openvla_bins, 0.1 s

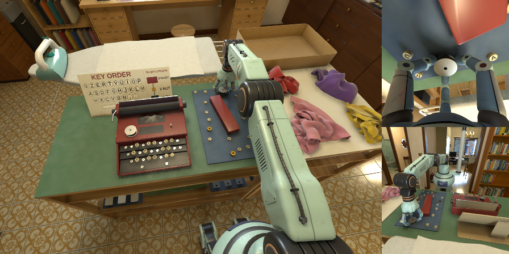R 176 -203 941, 0 50 86, -78 -54 31, 42, tips 0 -28 146, 25 15 146, -26 15 146. Base. Head -8 56. Camera 1515, 0 -56 -83

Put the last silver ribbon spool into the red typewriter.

128 123 120 126 127 127 49 128 128 128 128 129 128 127 128 128 128 128 128 128 128
